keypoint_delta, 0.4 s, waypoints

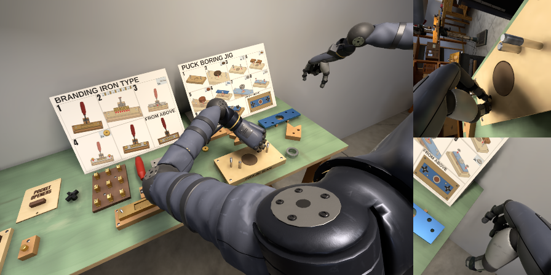R 416 422 785, 0 100 0, -52 0 86, 47, tips 15 5 124, 15 89 126, 6 44 74, -10 40 66, -22 39 60. L 144 535 519, 46 83 32, -61 3 80, 0, tips 14 -34 125, 16 -52 126, 6 -45 63, -10 -42 56, -22 -41 51. Base. Camera 1454, -6 67 74, 100 9 0

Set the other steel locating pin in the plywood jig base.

R500500500497500504502500496t499500500i500500500m500500500r500500500l500500500 L502501488469501524477500532t502489497i501506497m500500500r500500500l500500500 B500500500
